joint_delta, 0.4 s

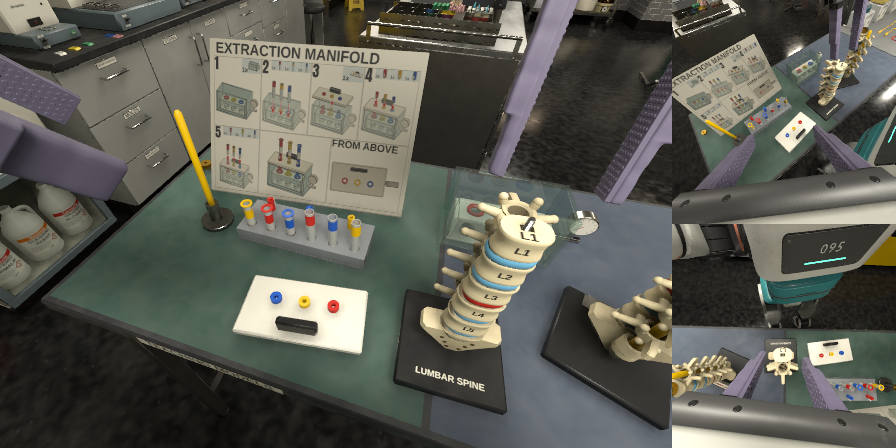R joints 132 34 -102 89 -36 107 -100, 351 -141 305, -30 11 -95, 34 94 0, 65. L joints 149 74 -89 130 -52 86 24, 310 191 343, 45 -42 -79, -69 -73 0, 106. Torso joints 372. Base. Head 5 46. Camera 150 7 442, 69 6 -72, 9 -100 0

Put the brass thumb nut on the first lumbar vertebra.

R513545483508549464642500 L500500500501500499500500 B500500500
